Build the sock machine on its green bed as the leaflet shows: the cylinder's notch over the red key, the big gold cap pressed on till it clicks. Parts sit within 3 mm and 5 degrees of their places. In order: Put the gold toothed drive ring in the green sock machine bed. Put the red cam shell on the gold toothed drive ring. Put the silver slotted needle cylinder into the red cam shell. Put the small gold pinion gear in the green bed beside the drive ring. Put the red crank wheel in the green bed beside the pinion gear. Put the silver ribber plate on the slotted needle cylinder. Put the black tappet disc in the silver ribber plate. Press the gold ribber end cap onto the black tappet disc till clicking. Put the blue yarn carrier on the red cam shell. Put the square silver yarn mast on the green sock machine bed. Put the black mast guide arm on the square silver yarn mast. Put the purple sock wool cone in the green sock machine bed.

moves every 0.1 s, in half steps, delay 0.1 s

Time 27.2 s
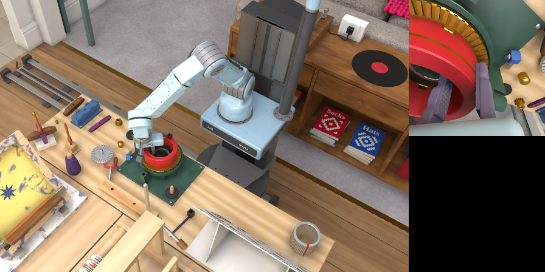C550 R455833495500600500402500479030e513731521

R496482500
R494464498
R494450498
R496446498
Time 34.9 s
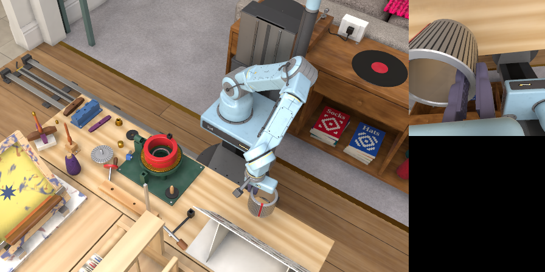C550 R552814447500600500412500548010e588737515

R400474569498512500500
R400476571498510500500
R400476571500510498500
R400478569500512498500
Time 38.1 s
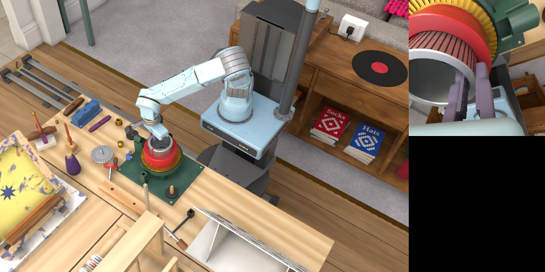C550 R463823508501600498432502574010e532730514

hold
hold
R502496498496500498500
hold
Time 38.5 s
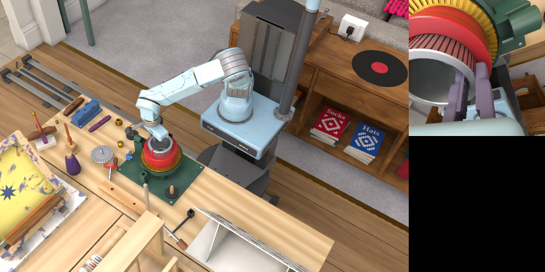C550 R463824507501600498432502574010e532730514

R500496498
R500500498500500498512
hold
hold
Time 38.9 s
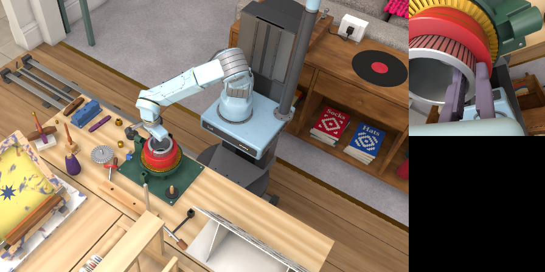C550 R463824507501600498432502574018e532731513

R500500498498500500500
R500498500
R498488502
R496474506
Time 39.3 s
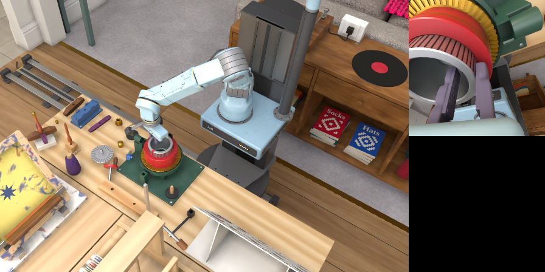C550 R463824507501600497432503574022e531730514

R496464506
R498462504
R498476502
hold
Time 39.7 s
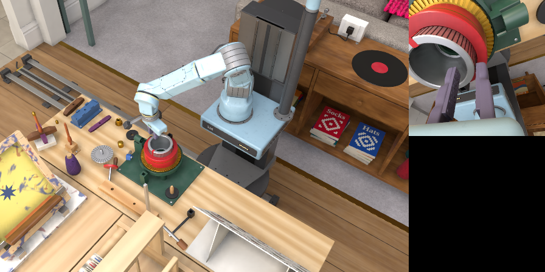C550 R462816508501600497432503574022e533727517

R500500500
hold
R498498504498500502506
R485494520492500508500
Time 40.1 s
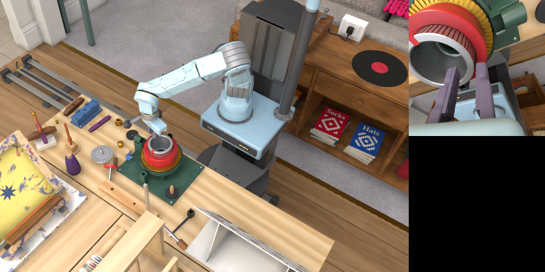C550 R462816508501600497432503574022e533727517

R471492541486500516513
R454500569477500525500
R441510586471500531507
R443518584473502529500
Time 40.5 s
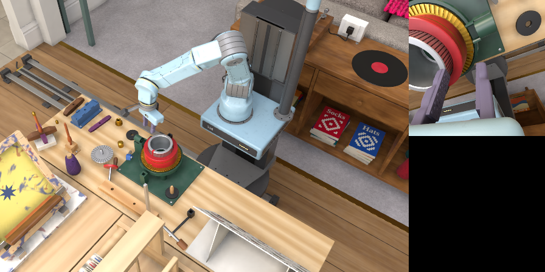C550 R454816519487598484432503573038e530723525

R452522573477502527500
R458524565479500523506
R458526563481500521500
R458530561481500521500
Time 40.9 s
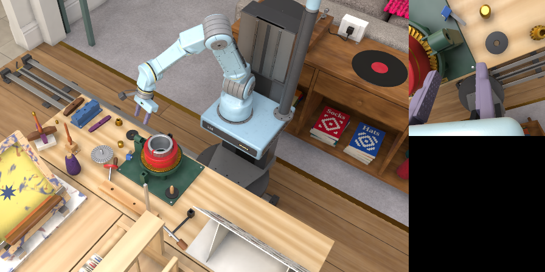C550 R444821535469589467432503573048e519718540

R460532559481500521504
R456536563481500523500
R452542561479498525500
R448550562479498527500
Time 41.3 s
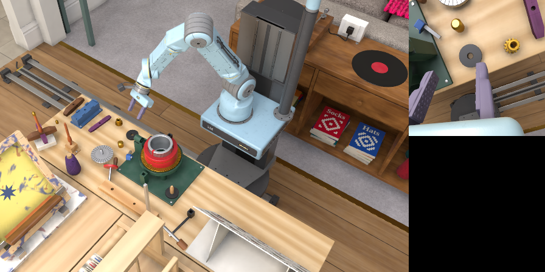C550 R434828547456578455432503573052e504722547

R444562564477500527500
R446568556479500525500
R457562539483500522500
R475542519490500514500
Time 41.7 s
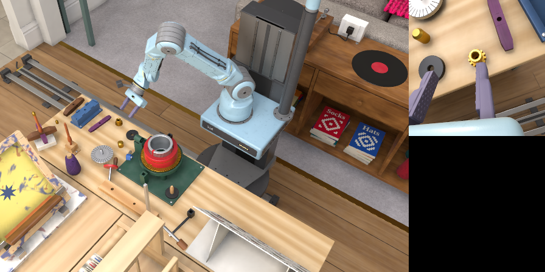C550 R423841560442560445432502573052e479738555

R490520506
hold
hold
hold
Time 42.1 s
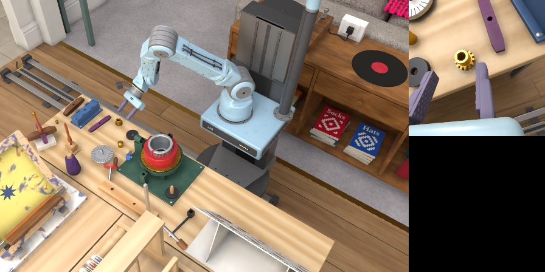C550 R420845561440556443431501573052e472745559

R494514492
R486526484500500502500
R483532477
R485530478
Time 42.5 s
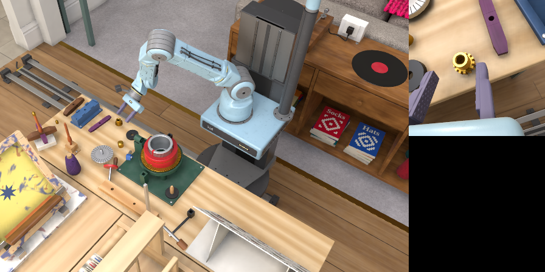C550 R419849559440555443431501573052e470747557

R489522480
R492514484
hold
R498502496
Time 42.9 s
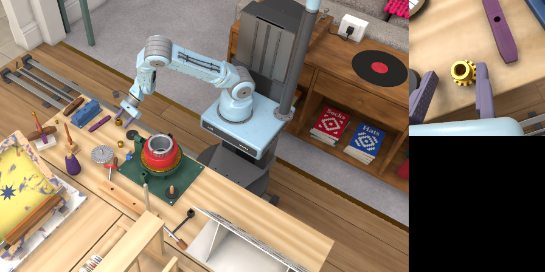C550 R416853555440555443431501573052e467752554

hold
R500500500500502500460
R500500502500502500460
R500500500500500500460
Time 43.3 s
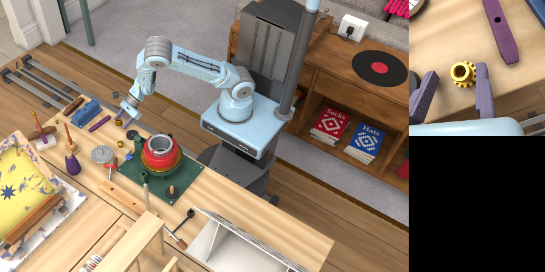C550 R416853555439555443432501573047e467752553

R500500500500500500460
R500500500500500500468
hold
hold
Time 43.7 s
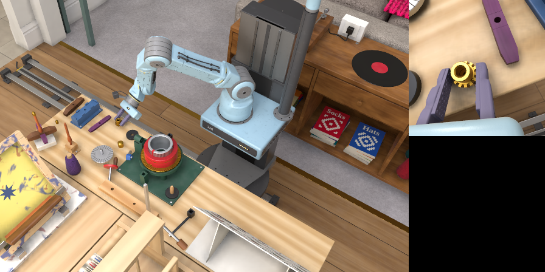C550 R416853555439555443432501573031e467752553

hold
R500480500
R500462500504496502500
R502462496520480513500
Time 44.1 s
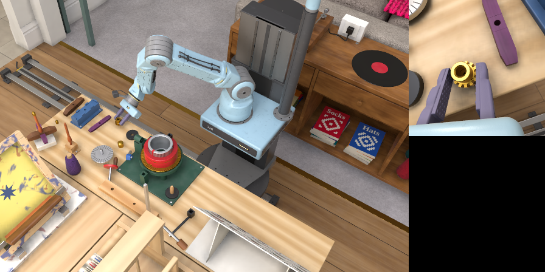C550 R416850555439555443432500573031e468751553

R500476490535464523500
R498486486539458527500
R500492488539456527500
R500494486539454529500
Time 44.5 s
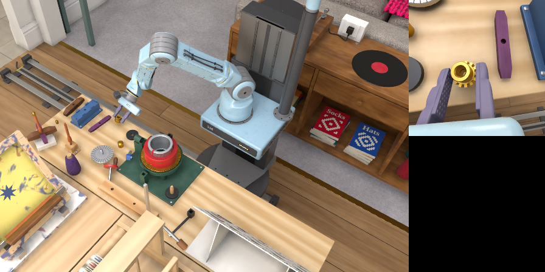C550 R416846552445560442417468545031e473746550

R498494486539452529500
R498494486537452529500
R500496486535452529500
R500496486533452529500
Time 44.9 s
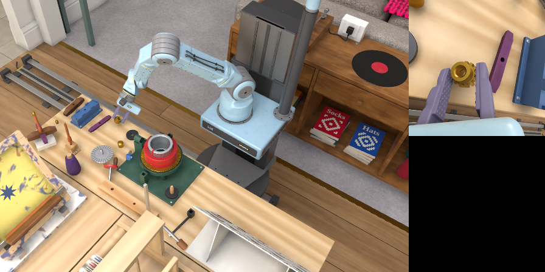C550 R416845550451564441417444507031e475745549

R500498486533450529500
R500498486533450529500
R500498484531450529500
R500498486529448529500
